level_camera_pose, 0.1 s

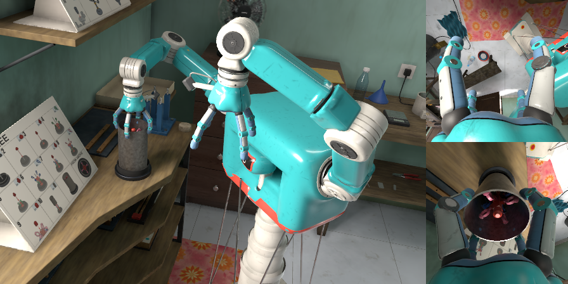R -205 683 1244, 1 100 0, -15 0 -99, 95, tips 0 -55 123, 55 0 123, 0 53 123, -53 0 123. L 69 419 759, 0 100 0, -52 0 86, 126, tips 0 73 123, 73 0 123, 0 -73 123, -73 0 123. Base. Camera 1679, 5 49 87, 99 -10 0
R449671561501600500485500401095t500500500i500500500m500500500r500500500 L517605440500600500448500586126t500500500i500500500m500500500r500500500 B500500500

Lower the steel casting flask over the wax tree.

R449670561501600500485500401080t500511500i484501499m500483499r517501498
